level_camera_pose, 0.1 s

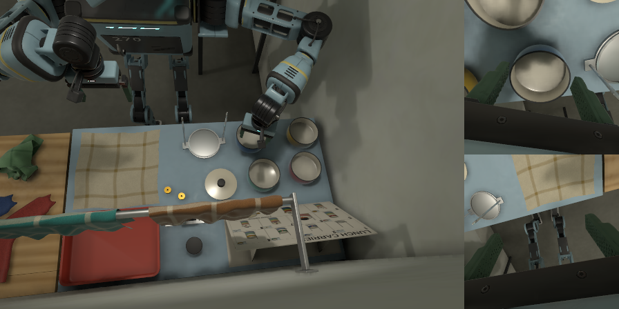R -267 709 428, 0 100 0, -100 0 -6, 110. L 180 974 448, 0 100 0, -97 0 26, 83. Base. Camera 1106, 9 93 36, 99 -10 0
R433677357500600500400500494110 L545743362500600500403500526083 B500500500

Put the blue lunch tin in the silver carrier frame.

L547744366500600500408500539075
